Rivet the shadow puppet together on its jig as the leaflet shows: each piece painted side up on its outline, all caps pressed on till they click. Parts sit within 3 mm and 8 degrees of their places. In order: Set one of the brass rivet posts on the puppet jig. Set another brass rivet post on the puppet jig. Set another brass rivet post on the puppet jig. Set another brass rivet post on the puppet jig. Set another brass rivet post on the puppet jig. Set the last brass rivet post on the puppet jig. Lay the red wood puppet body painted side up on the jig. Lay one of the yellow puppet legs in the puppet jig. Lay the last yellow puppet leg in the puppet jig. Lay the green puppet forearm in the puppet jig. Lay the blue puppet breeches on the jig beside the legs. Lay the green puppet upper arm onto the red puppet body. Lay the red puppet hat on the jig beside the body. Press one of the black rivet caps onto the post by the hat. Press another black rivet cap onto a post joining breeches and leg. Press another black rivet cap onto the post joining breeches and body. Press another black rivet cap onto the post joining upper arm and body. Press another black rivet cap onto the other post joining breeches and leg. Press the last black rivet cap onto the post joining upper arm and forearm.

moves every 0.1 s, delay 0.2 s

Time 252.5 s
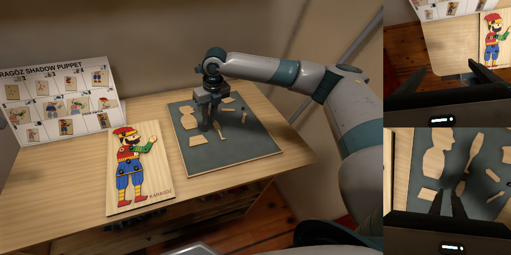C549 R525633379500600500591500541023e605566346 L372577313500600500596500528128e341535238 E484549

R561499543501505499500
R561499543501505499500
R560500543501505499500
R557503540501505500500e510495495
R551507536501505500500
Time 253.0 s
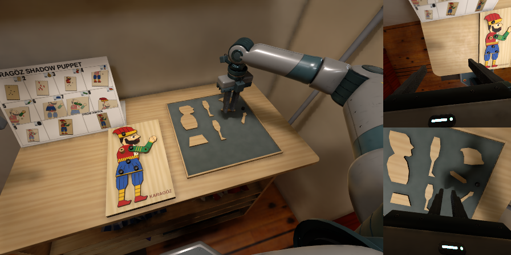C549 R548633396500600500594500535023e614565341 L372577313500600500596500528128e341535238 E484549

R540510528501504500500
R529510520501503499500
R517507511
hold
R503501501
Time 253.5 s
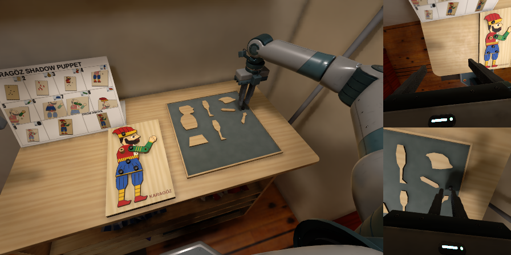C549 R565636409500600500596501529023e616564340 L372577313500600500596500528128e341535238 E484549

R501500500500501500500
hold
R500499499
R500500499
R500505499
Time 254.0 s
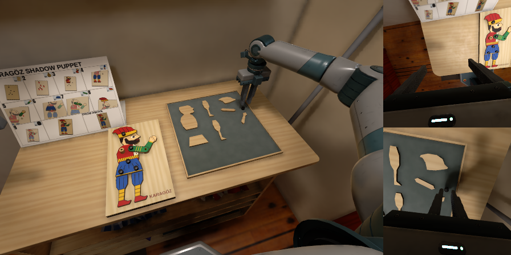C549 R566637410500600500596500528023e615564340 L372577313500600500596500528128e341535238 E484549

R499510499
R499516499
R499519499
R500518499
R500514499
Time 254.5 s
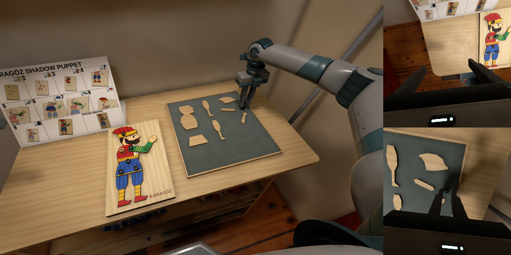C549 R566641410500600500596500528023e615566340 L372577313500600500596500528128e341535238 E484549

hold
hold
hold
hold
hold
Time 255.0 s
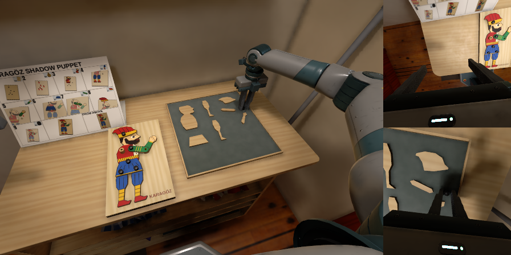C549 R565645410500600500596500528023e614568340 L372577313500600500596500528128e341535238 E484549

hold
R500499499
R499499499
hold
hold
R500499499500500500476
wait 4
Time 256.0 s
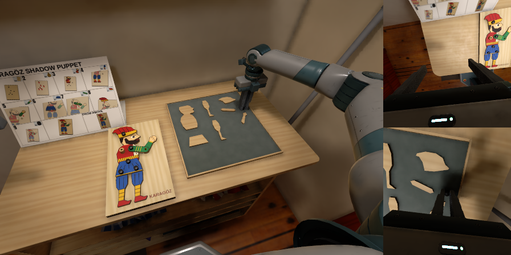C549 R565645409500600500596500528015e614568340 L372577313500600500596500528128e341535238 E484549

hold
R500490499
R500480499
R501469499
R500464498
R496469496
R489477492
R476487485e495493504
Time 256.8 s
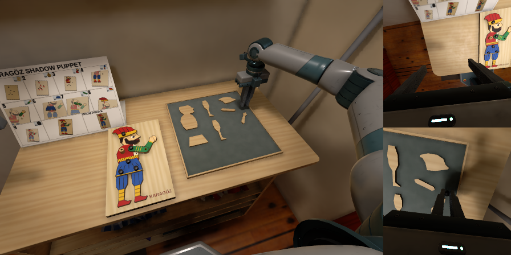C549 R565636409500600500596500528015e615564340 L372577313500600500596500528128e341535238 E484549

R464493478
R452497472
R445499467
R441499464
R439499463
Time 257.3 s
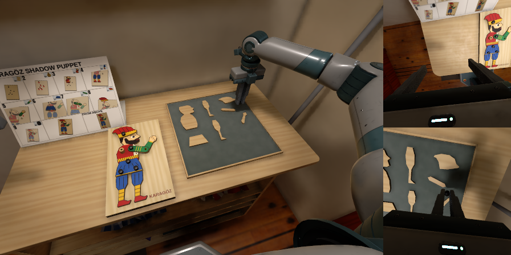C549 R553632403500600500596500528015e613563342 L372577313500600500596500528128e341535238 E484549

R439499463
R438499463e469505514
R438499463
R438499463
R439499462
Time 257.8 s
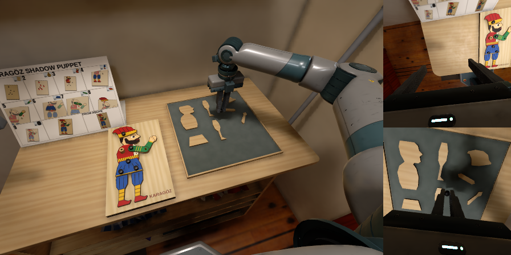C549 R530632388500600500596500528015e602566347 L372577313500600500596500528128e341535238 E484549

R439499463
R439499463
R438499463e451506512
R438499463e448504511
R439499463e446505509
